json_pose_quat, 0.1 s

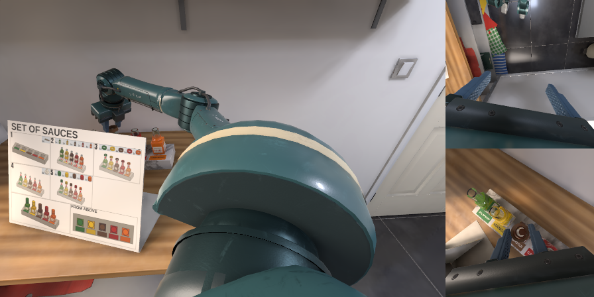R 597 -612 1026, 47 -19 -86, -38 -92 -1, 35. L 459 189 1254, 0 0 -100, 0 100 0, 110. Base. Head -76 36. Camera 51 -85 1398, 20 -78 -59, -97 -25 0
{"right": {"position": [0.597, -0.612, 1.026], "rotation": [0.048, 0.947, -0.189, 0.256], "gripper": 0.035}, "left": {"position": [0.459, 0.189, 1.254], "rotation": [0.000, -0.001, -1.000, 0.002], "gripper": 0.110}, "base": [0.000, 0.000, 0.000], "head": [-1.322, 0.633]}

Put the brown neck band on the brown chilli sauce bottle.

{"right": {"position": [0.597, -0.612, 1.020], "rotation": [0.048, 0.947, -0.189, 0.257], "gripper": 0.025}}
